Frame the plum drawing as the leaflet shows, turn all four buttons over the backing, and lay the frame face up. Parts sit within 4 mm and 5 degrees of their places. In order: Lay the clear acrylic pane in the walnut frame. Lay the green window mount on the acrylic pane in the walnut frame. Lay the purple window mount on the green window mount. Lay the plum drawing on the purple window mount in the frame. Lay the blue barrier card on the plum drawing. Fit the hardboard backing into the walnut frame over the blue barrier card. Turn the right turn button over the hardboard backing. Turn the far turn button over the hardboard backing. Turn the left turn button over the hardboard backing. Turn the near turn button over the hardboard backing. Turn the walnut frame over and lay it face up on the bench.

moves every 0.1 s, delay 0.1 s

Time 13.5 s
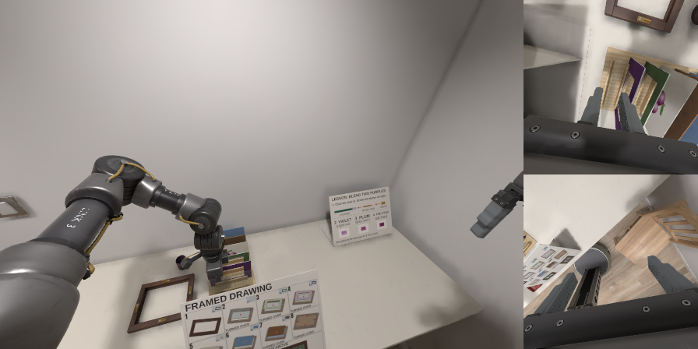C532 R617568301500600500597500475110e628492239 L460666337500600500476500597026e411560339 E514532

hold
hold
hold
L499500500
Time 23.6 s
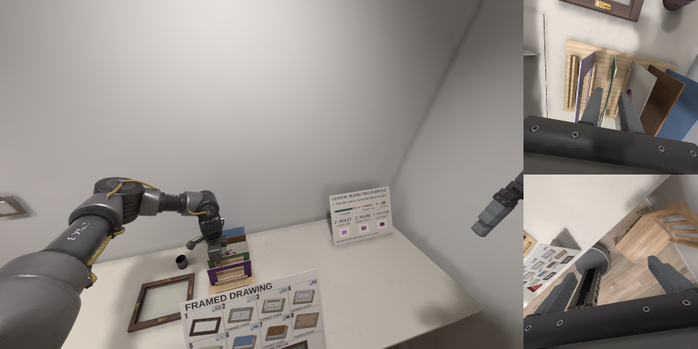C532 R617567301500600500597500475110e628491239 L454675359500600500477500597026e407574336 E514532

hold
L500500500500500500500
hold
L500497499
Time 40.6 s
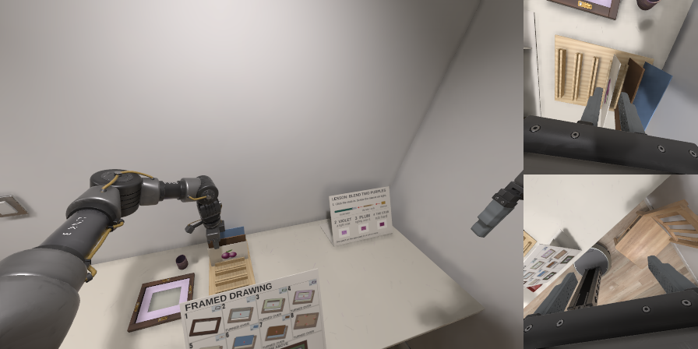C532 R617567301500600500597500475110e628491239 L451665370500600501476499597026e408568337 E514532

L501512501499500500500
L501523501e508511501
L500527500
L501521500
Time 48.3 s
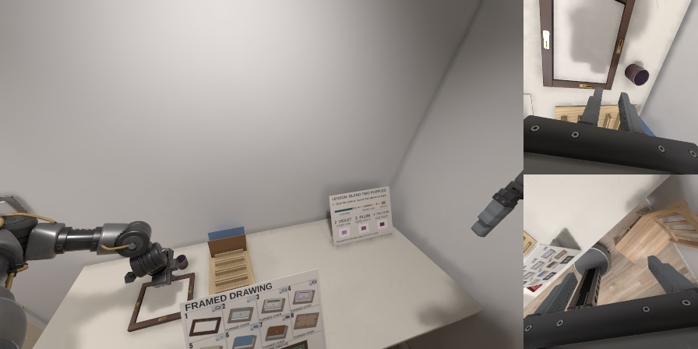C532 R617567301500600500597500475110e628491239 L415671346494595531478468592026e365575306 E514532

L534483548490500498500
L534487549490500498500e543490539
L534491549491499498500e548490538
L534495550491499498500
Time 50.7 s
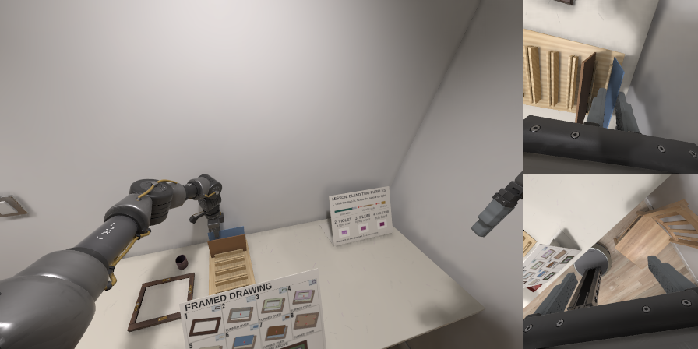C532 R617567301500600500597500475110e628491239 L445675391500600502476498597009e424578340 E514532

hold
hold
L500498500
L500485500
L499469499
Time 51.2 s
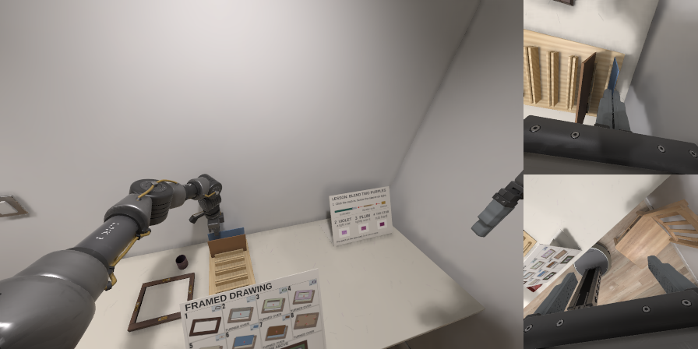C532 R617567301500600500597500475110e628491239 L445675391500600502476498597000e425578340 E514532

L483465495
L463473490
L447481486
L443484486
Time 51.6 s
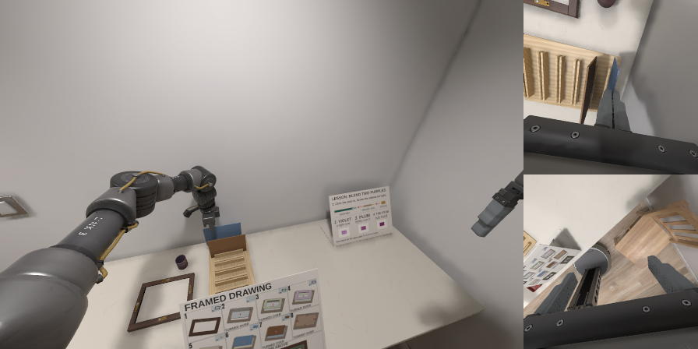C532 R616567301500600500597500475110e627491239 L439664390499600502476498597000e414570339 E514532

L442485485e451483481
L444484486
L445484484501500500500
L447486481
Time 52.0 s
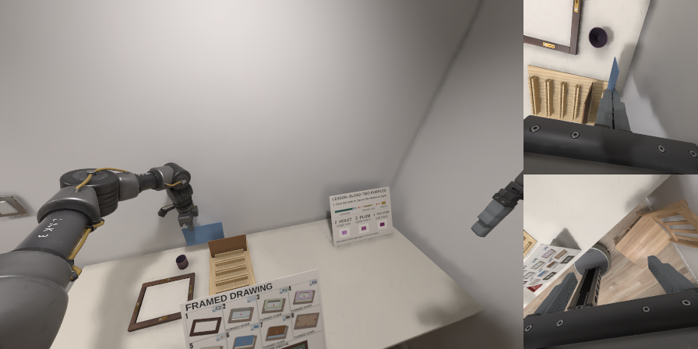C532 R617567301500600500597500475110e628491239 L418658384500600502476498597000e395564332 E514532

L453494472505502500500
L462502463509504501500
L473511453513506502500
L483515450515507502500
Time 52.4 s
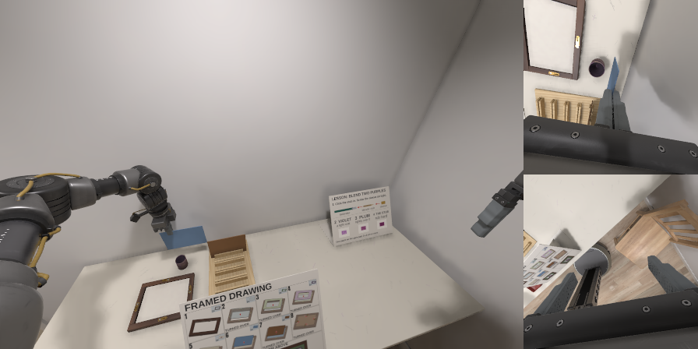C532 R617567301500600500597500475110e628491239 L399655374499600508479492597000e375562318 E514532

L489518447516507501500
L491517448516507501500
L491517448516507501500
L490517448516507501500
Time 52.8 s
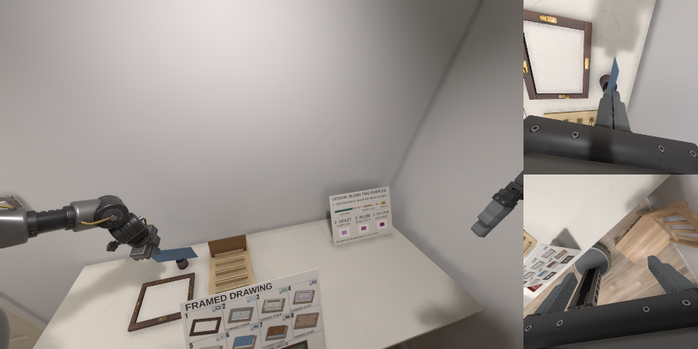C532 R617567301500600500597500475110e628491239 L393662355498596529488471595000e357565297 E514532

L490517449516507501500
L491515452515507501500
L492517458513506501500
L493522466511505501500
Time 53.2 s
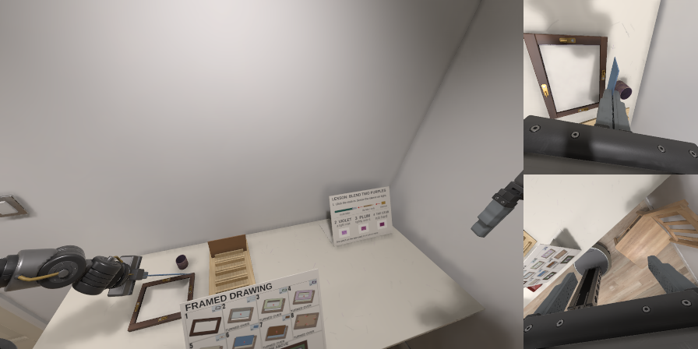C532 R617567301500600500597500475110e628491239 L390668336500588548497452588000e348564277 E514532

L494521477508503501500
L497512490
hold
hold
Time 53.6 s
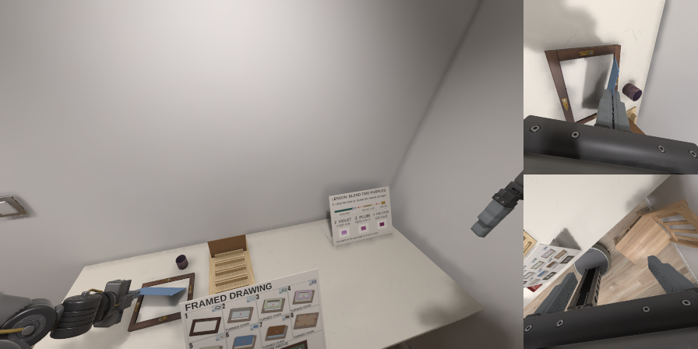C532 R617567301500600500597500475110e628491239 L387675326501582557501443582000e348566275 E514532

hold
hold
L500500500
L500503501
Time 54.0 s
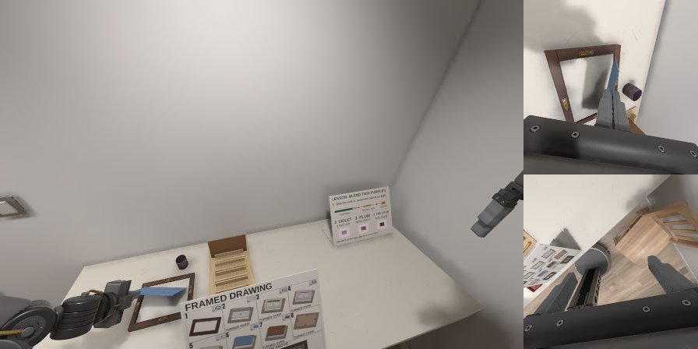C532 R617567301500600500597500475110e628491239 L388675326501582557501443582000e348566275 E514532

L500507501500501500500
L500509502
L500509501
L501506502500496500500
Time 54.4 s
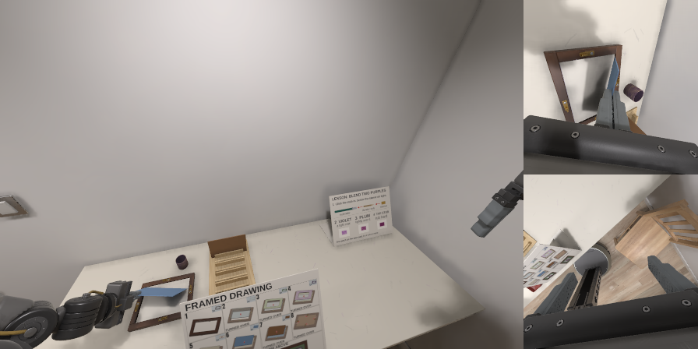C532 R617567301500600500597500475110e628491239 L388677326502582557502443582000e348568277 E514532

L503503504500490500500
L506500507500486500500
L507500509500484500500
L506500509500486500500
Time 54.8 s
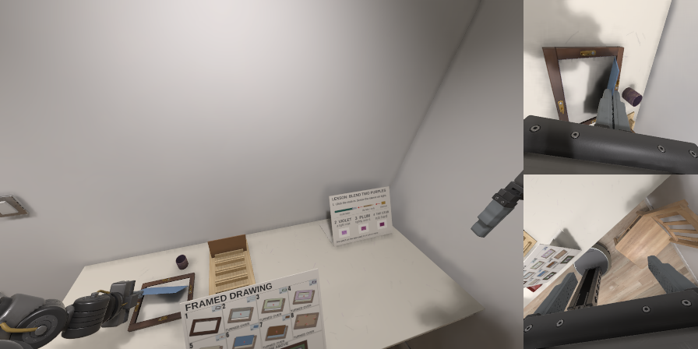C532 R617567301500600500597500475110e628491239 L389678328496582557493443582000e350570280 E514532

L504500507500490500500
L502500505500495500526
hold
hold
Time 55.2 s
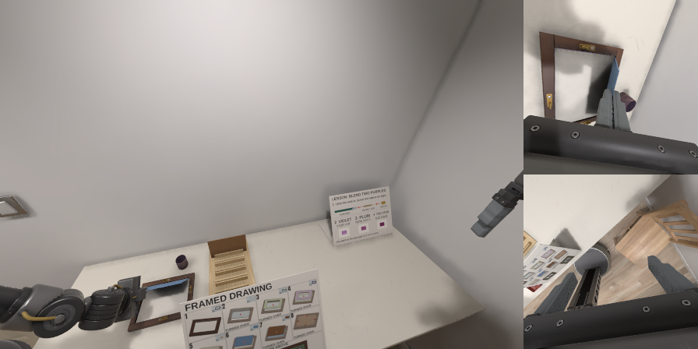C532 R617567301500600500597500475110e628491239 L390679330488582556482443580000e352573284 E514532

hold
hold
hold
L501506495
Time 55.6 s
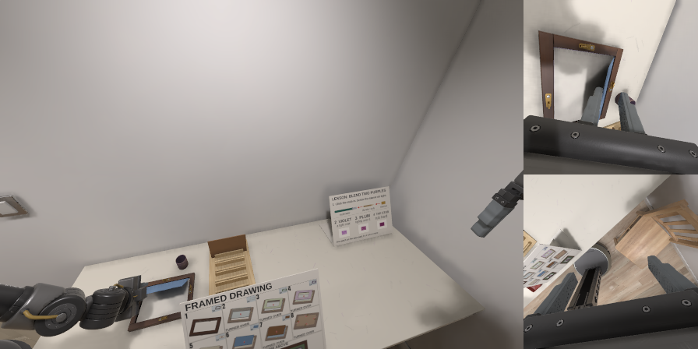C532 R617567301500600500597500475110e628491239 L390679331488582556482443580026e352573284 E514532

L503517485e504516502
L505527479
L505533478
L504533484
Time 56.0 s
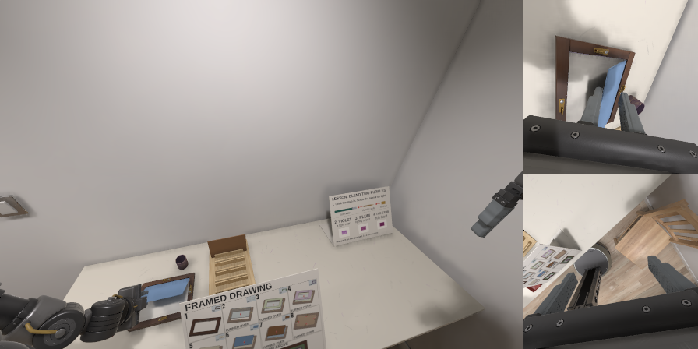C532 R617567301500600500597500475110e628491239 L391685325488582556482443580026e353578285 E514532

L503532488
L503524491
L503513491
L503503489
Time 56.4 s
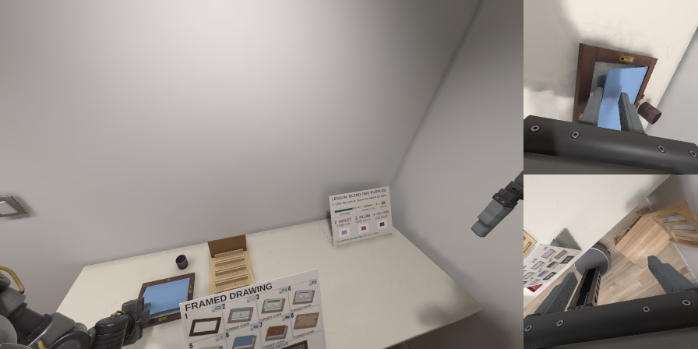C532 R617567301500600500597500475110e628491239 L393696321488582556482443580026e358588288 E514532

L502497488
L503486490498499500500
L504469496493499498500
L509460506490500497500
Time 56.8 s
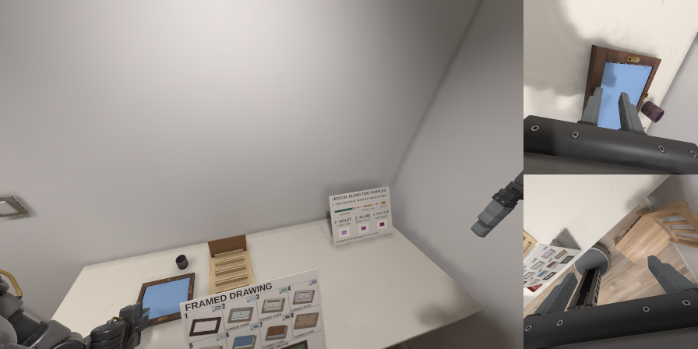C532 R617567301500600500597500475110e628491239 L394694317487583554481444581026e358589287 E514532

L517465517490500497500
L524474526491500498500
L528478533491500498500
L529479536491500498500
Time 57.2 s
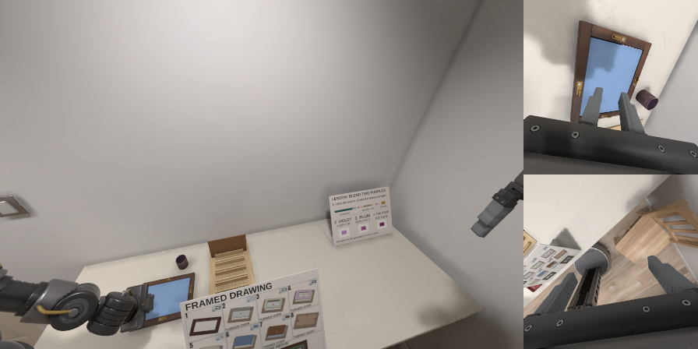C532 R617567301500600500597500475110e628491239 L401681324491589544479455587026e354576287 E514532

L530479539491500499500
L531479541491499499500
L533477542490499499500
L534477542490499499500
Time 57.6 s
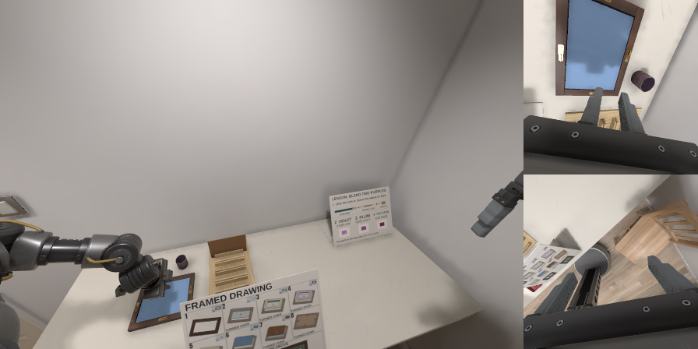C532 R617567301500600500597500475110e628491239 L412674338493594534478466591026e362575301 E514532

L535479541490500499500
L536483542491500498500e540488541
L536488542491500498500
L536491543491499498500
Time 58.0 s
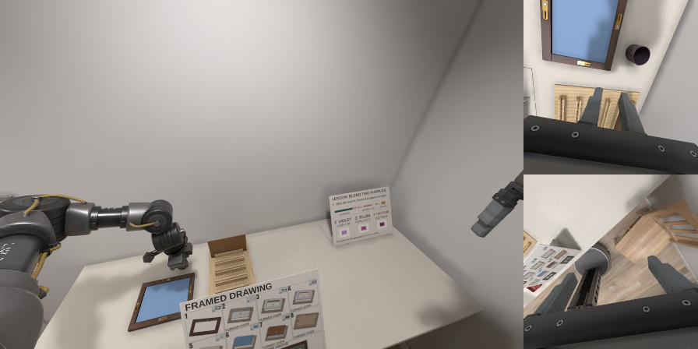C532 R617567301500600500597500475110e628491239 L426666354496598521478478595026e375573318 E514532

L537495543490500498500
L538498544490500498500
L537501543490500498500
L537501543491499498500
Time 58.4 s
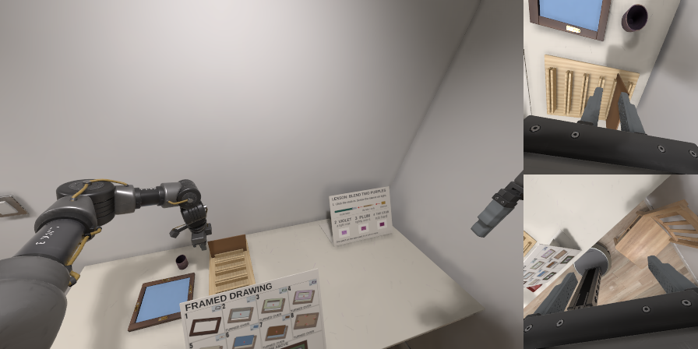C532 R617567301500600500597500475110e628491239 L440665370498600508477492597026e394571331 E514532

L527500532494499498500
L514500516497500499500
hold
hold
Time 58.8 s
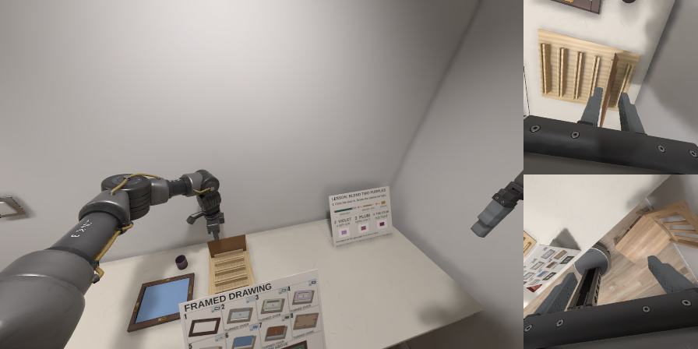C532 R616567301500600500597500475110e627491238 L449665380500600500477500597026e412572338 E514532

hold
hold
L500500501
L501500501
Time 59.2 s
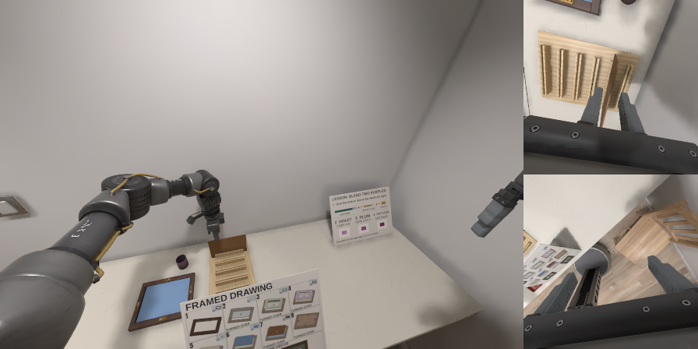C532 R617567301500600500597500475110e628491239 L449665381501600500477500597026e413572338 E514532

L501499500
hold
hold
hold
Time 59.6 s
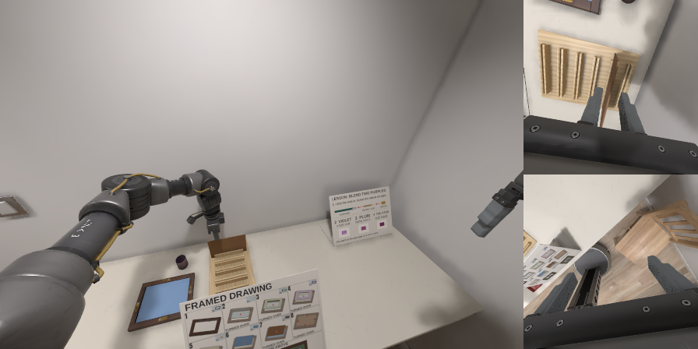C532 R617567301500600500597500475110e628491239 L449665381500600500477500597026e413572338 E514532

hold
L499513501
L498524501500499501500
L498528500
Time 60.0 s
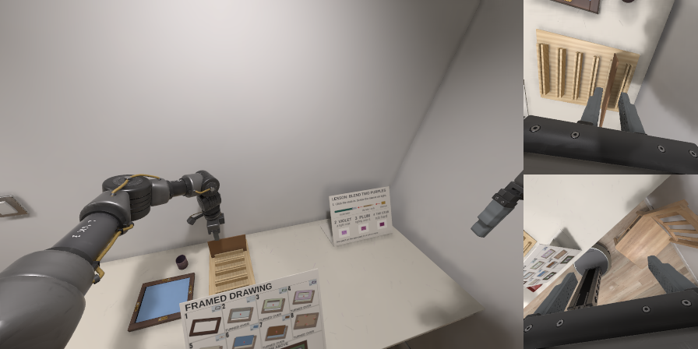C532 R617567301500600500597500475110e628491239 L449667381500600500477500597026e413573338 E514532

L499521501
L500512501
L500505500
hold
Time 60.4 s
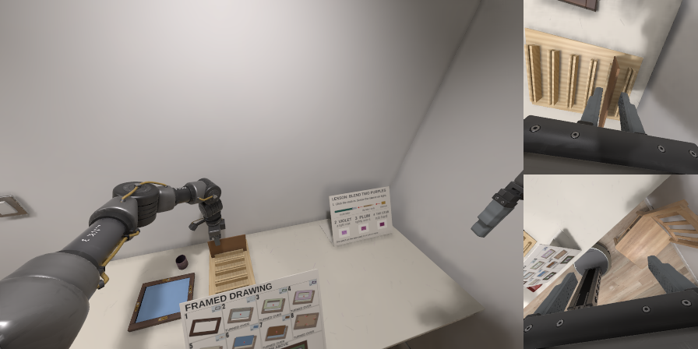C532 R617567301500600500597500475110e628491239 L449675381500600500476500597026e416578338 E514532

L500499499500500500474
hold
hold
hold
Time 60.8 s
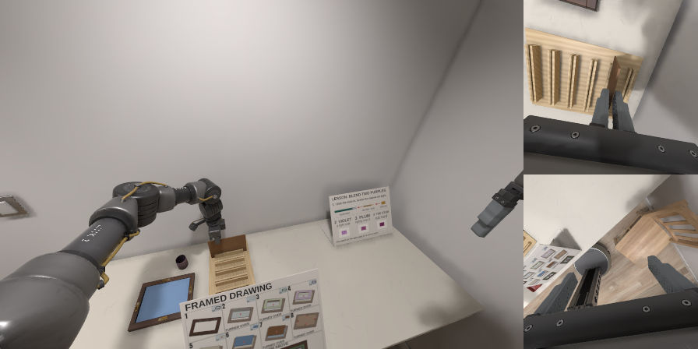C532 R617567301500600500597500475110e628491239 L449675381500600500476500597003e416578338 E514532

L499497500
L500482500e495486502
L498468498501500500500e486477501
L487467488504502500500
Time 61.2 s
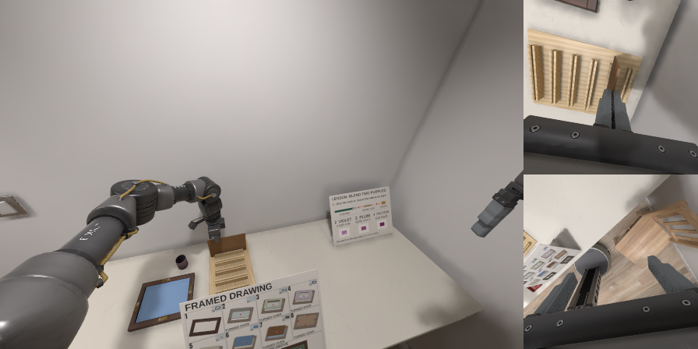C532 R617567301500600500597500475110e628491239 L448671381500600500476500597002e415577338 E514532

L473478476507503501500
L462492466510504501500
L458501463512505501500
L456506460512505501500
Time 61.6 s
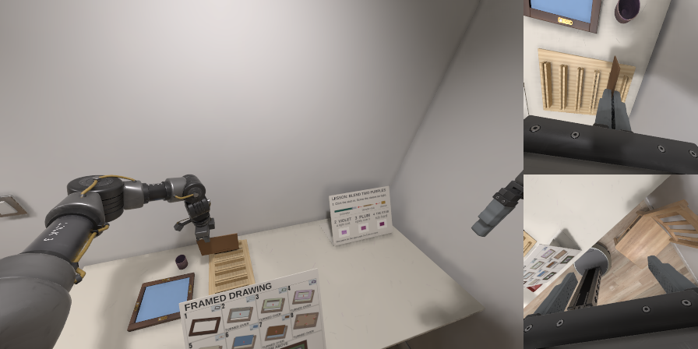C532 R617567301500600500597500475110e627491239 L438663372498599511480489597002e398570333 E514532

L458506461512506501500
L459505461512506501500
L459506461512505501500e449498453
L458506460512505501500
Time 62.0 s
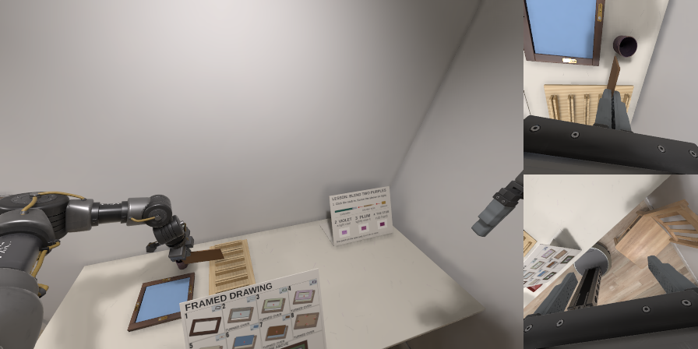C532 R617567301500600500597500475110e628491239 L422666357498596527488473595002e375571318 E514532

L458506461512505501500
L457506460512506501500
L458505461512505501500
L458505460512505501500
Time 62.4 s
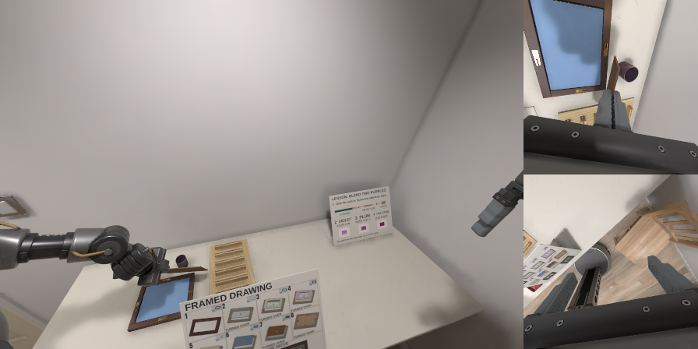C532 R617567301500600500597500475110e628491239 L406668342499591542494458591002e358570297 E514532

L459506461512505501500
L465510468511505501500
L472515476509504501500
L484513488
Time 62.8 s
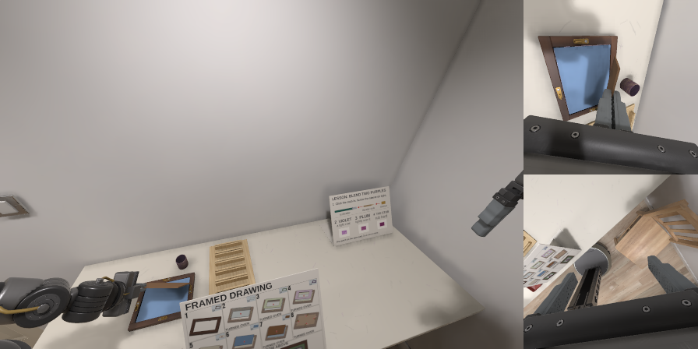C532 R617567301500600500597500475110e628491239 L391671329500584555500445584002e348565276 E514532

hold
L500501501501500500500
hold
hold
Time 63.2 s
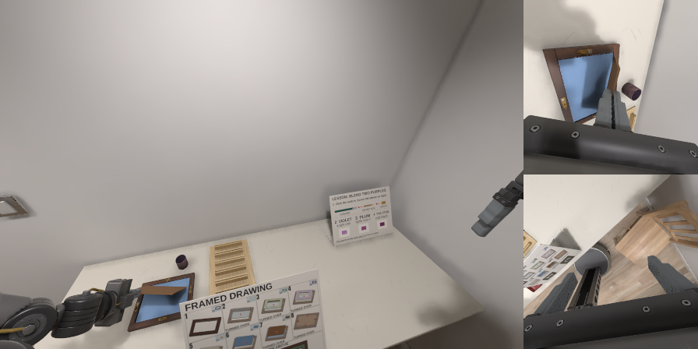C532 R617567301500600500597500475110e628491238 L388674326501582557502443582002e348566275 E514532

hold
hold
L500505501
L499510501500500499500
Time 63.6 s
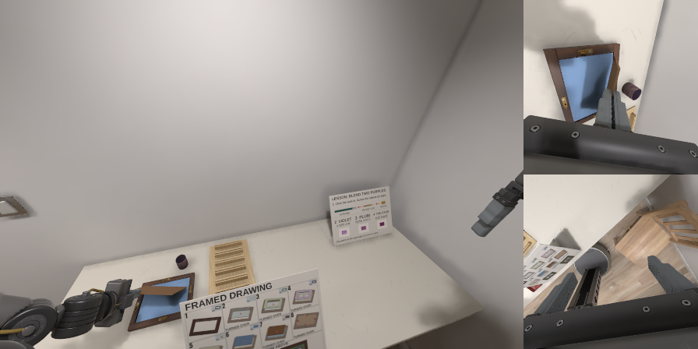C532 R617567301500600500597500475110e628491239 L388674326501582557502443582002e348566275 E514532

L499511500
L500508500
L502503503500494500500
L505501506500488500500
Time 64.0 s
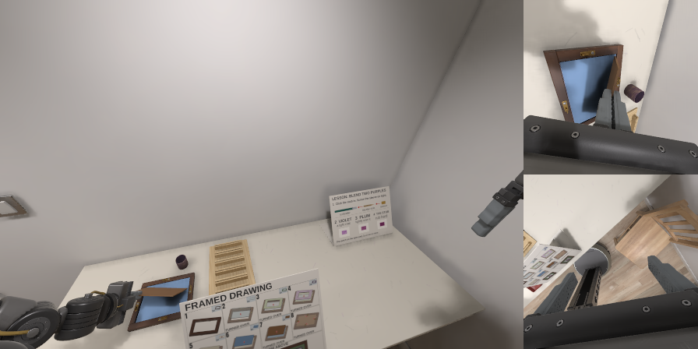C532 R617567301500600500597500475110e628491239 L388678326501582557501443582002e348568277 E514532

L507500509500484500500
L507500509500484500500
L504500508500488500500
L502500506500493500524
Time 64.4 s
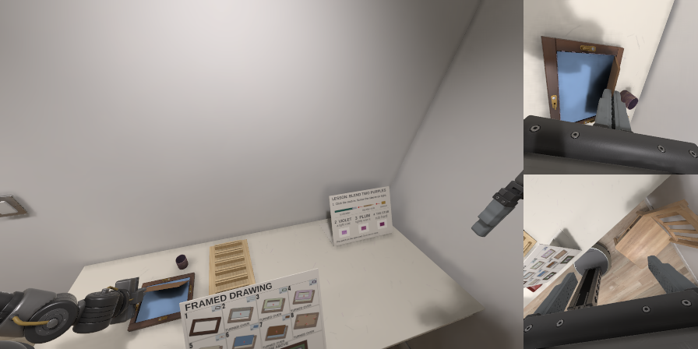C532 R617567301500600500597500475110e628491239 L390678329490582556485443580002e350572281 E514532

L501500503500497500500
hold
hold
hold
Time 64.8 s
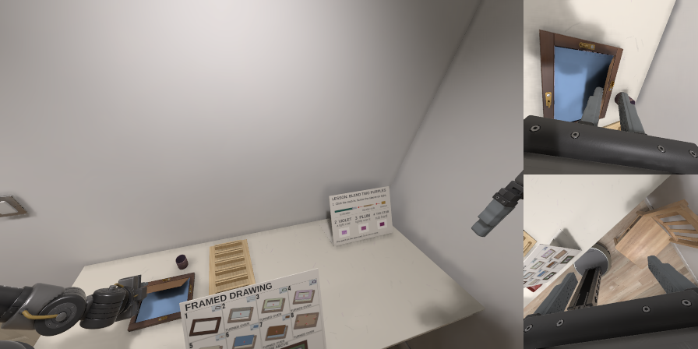C532 R617567301500600500597500475110e628491239 L391678331487582556481443580026e351573283 E514532

hold
L500502499
L502511490
L504523482e508517511
L505532478e512528512
L504534482e512531509
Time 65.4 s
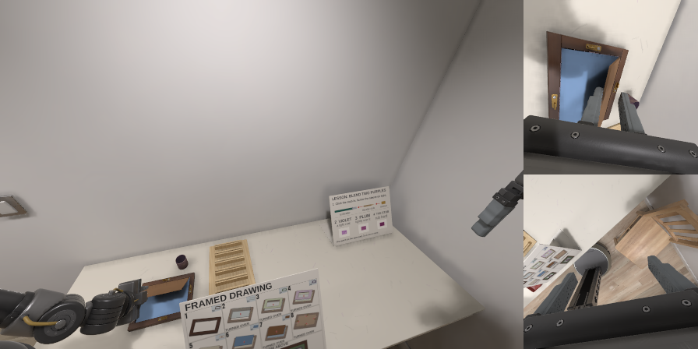C532 R617567301500600500597500475110e628491239 L391682327487582556481443580026e353576285 E514532

L503534485e512531505
L502530490
L502518492
L502507490
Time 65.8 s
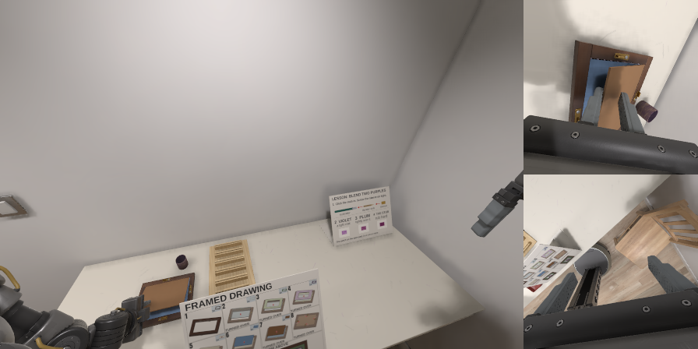C532 R617567301500600500597500475110e628491239 L393695322487582556482443580026e357588288 E514532

L503499488
L504495488499502501492
L506483494495514503500
L508472501490527506500
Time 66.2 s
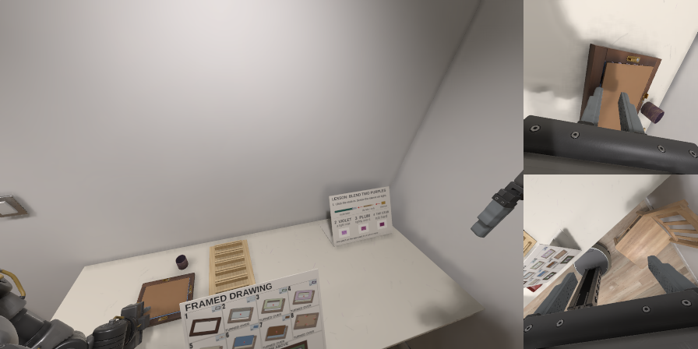C532 R617567301500600500597500475110e628491239 L394696318488582556482443580026e358590287 E514532

L517476512487536508500
L525487519485539509500
L530498525485539509500
L530500528485538509500
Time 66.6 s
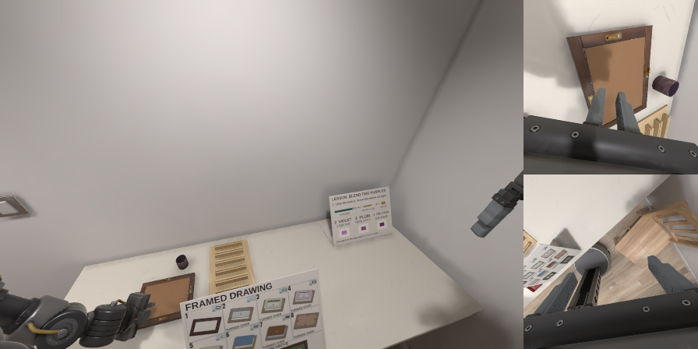C532 R617567301500600500597500475110e628491239 L400688321500589546522455587018e354578287 E514532

L531502529485538509500e524500543
L530501528485538510500e531503548
L529501527485538510500e538502552
L529501527485538510500
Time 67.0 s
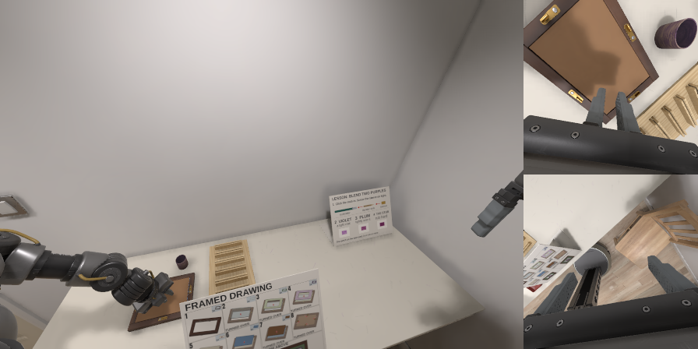C532 R617567301500600500597500475110e628491239 L411689331507596525567476570018e362577300 E514532

L529500528485538509500
L528500526486535509500
L518500518491523506500
L508500508496511503500
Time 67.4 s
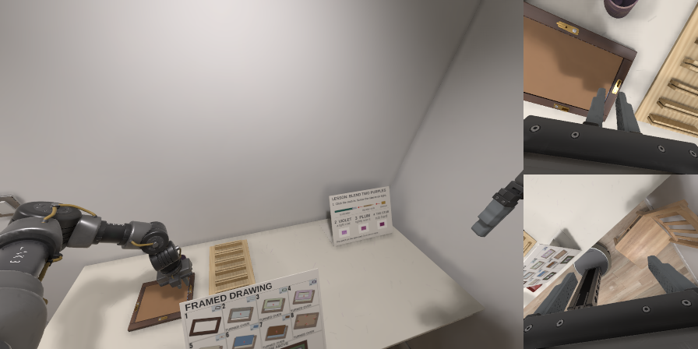C532 R617567301500600500597500475110e628491239 L422689341503600503595496532018e379578319 E514532

L500500500
hold
hold
hold
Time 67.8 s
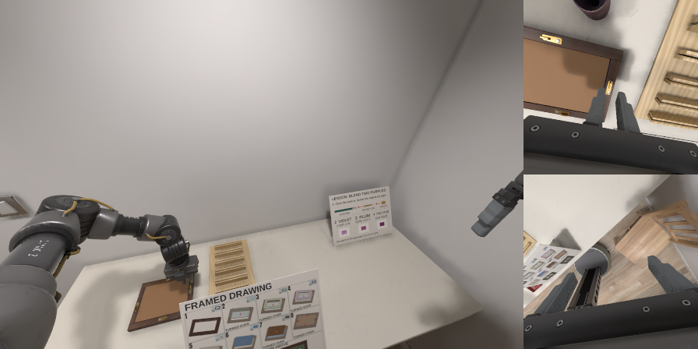C532 R617567301500600500597500475110e628491239 L424689343500600500598500522018e384578323 E514532

L501516500500499500500
L501529500
L500531499
L500520500
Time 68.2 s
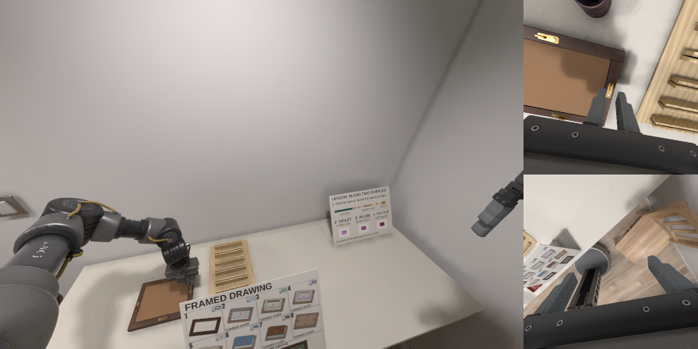C532 R617567301500600500597500475110e627491239 L424694343500600499597500523018e385581323 E514532

L500510500501500500500
L500504500501500500482
hold
hold
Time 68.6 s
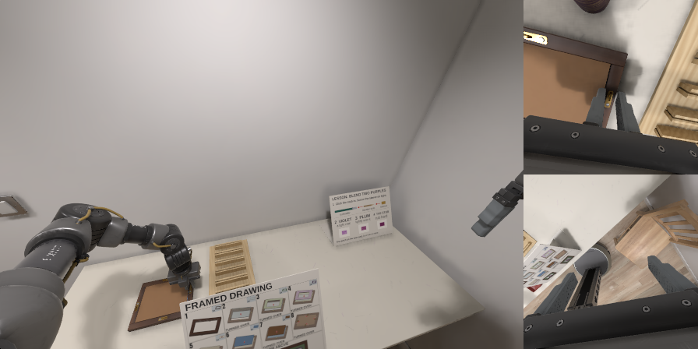C532 R617567301500600500597500475110e628491239 L424700343500600500597500523018e387585323 E514532

hold
L500500500500499500500
L500501500500496500500
L499502499500491500500
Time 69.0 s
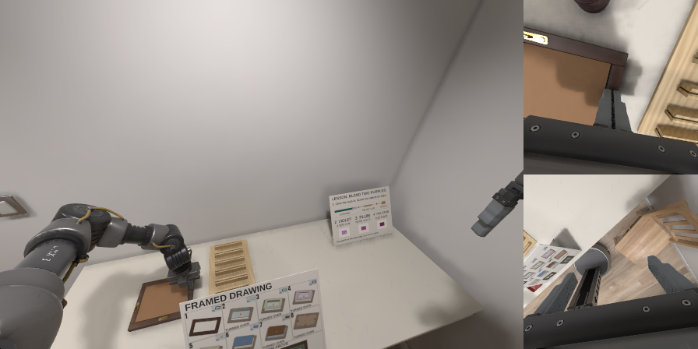C532 R617567301500600500597500475110e628491239 L424700343500600500597500523002e387585323 E514532

L497503499500478500500e498502498
L496503497500465500500
L495503496500454500500
L495503494500447500500
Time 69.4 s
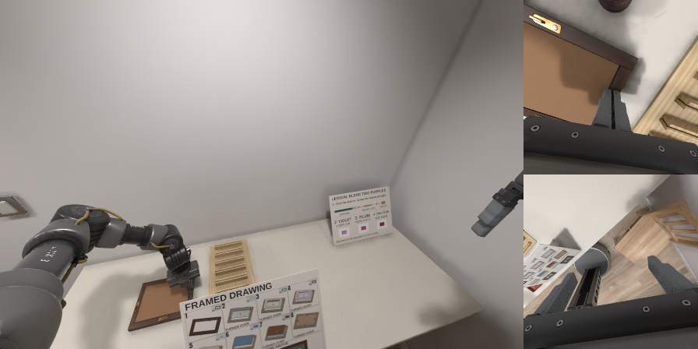C532 R617567301500600500597500475110e628491239 L423700343500600500589500546002e386585322 E514532

L495503493500443500500
L497503492500442499500e492508490
L498503492500444499500e494507492
L500503492500447499500
